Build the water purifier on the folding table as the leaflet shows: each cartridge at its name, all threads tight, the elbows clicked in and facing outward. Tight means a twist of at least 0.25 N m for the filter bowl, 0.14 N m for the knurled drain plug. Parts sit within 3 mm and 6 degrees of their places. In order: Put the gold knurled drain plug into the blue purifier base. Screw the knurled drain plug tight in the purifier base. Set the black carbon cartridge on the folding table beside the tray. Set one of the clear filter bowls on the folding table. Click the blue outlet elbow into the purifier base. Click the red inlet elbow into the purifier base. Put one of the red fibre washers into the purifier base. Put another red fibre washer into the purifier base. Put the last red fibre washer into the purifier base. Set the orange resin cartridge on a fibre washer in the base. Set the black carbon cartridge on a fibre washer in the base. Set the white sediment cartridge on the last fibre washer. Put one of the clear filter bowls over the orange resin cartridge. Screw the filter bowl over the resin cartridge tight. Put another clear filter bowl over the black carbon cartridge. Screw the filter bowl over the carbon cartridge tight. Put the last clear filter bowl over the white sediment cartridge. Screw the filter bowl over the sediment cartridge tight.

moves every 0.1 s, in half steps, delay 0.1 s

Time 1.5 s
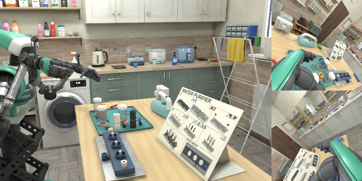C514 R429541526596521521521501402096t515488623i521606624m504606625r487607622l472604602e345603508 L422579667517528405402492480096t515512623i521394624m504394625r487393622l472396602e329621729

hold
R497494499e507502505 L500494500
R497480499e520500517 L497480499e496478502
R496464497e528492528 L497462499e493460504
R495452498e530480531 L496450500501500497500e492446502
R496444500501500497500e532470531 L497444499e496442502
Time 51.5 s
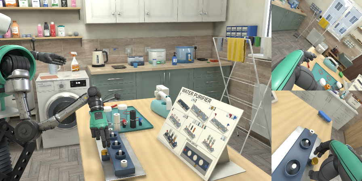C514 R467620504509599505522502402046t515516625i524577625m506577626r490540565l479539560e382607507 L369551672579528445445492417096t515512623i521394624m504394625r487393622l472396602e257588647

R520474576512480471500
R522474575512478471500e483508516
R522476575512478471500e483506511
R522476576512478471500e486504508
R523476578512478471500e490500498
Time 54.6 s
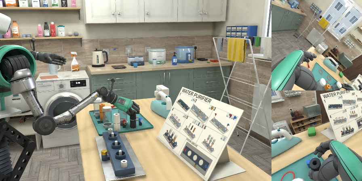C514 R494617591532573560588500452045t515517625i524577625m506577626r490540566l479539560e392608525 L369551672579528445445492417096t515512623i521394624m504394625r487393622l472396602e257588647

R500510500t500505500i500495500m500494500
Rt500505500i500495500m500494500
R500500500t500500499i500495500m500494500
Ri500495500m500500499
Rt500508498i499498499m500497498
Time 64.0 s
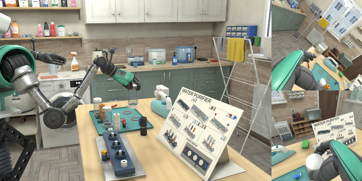C514 R496576565525579556591500458048t515515624i524578626m506579625r490542556l478542551e409597518 L369551672579528445445492417096t515512623i521394624m504394625r487393622l472396602e257588647

R541522403500516500500e489502474
R542524405500516500500
R542528405500516500500
R541528406499516498500
R541532406499514498500
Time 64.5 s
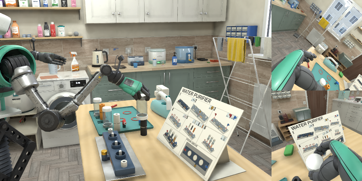C514 R508583539532579552585501447048t515515624i524578626m506579625r490542556l478542551e407597511 L369551672579528445445492417096t515512623i521394624m504394625r487393622l472396602e257588647

R542534408500514500500
R542534408500516500500e500492482
R540534409499516498500
R537536412499514498500
R534536423500512500500
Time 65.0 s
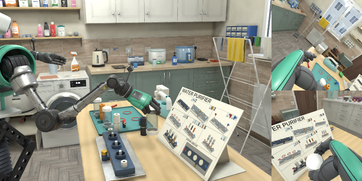C514 R519592515538579548577501437048t515515624i524578626m506579625r490542556l478542551e406596507 L369551672579528445445492417096t515512623i521394624m504394625r487393622l472396602e257588647

R526534443500510500500
R517532464499508498500
R509532479
R505530488
R503530494500502500500
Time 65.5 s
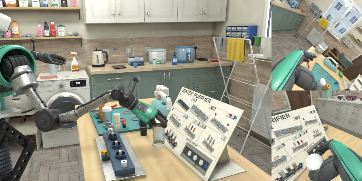C514 R524601503542579545573500432048t515515624i524578626m506579625r490542556l478542551e407595506 L369551672579528445445492417096t515512623i521394624m504394625r487393622l472396602e257588647

R501530497
R500530500
R500532500
R500532500
R500530500
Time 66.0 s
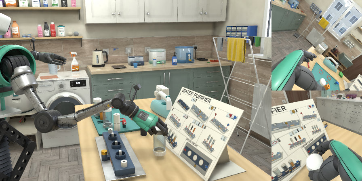C514 R524610502542579545573501432048t515515624i524578626m506579625r490542556l478542551e405597507 L369551672579528445445492417096t515512623i521394624m504394625r487393622l472396602e257588647

R500528500
R500522500
R498514501
R498506501t501516498i499492499m500492499r500501500
R497506499t500505500i500497500m500497500r500501500
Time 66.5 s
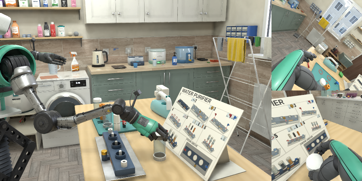C514 R524615503542579545573500432048t515515624i524578626m506579625r490542556l478542551e404598508 L369551672579528445445492417096t515512623i521394624m504394625r487393622l472396602e257588647

R499506498t500499500i500501500m500501500r500499500
Rt500499500i500501500m500501500r500499500
R500506500t499499500i499502500m500502500
Rt499498500i499502500m500502500
Rt499494500i500505500m500505500r500500501l500499501
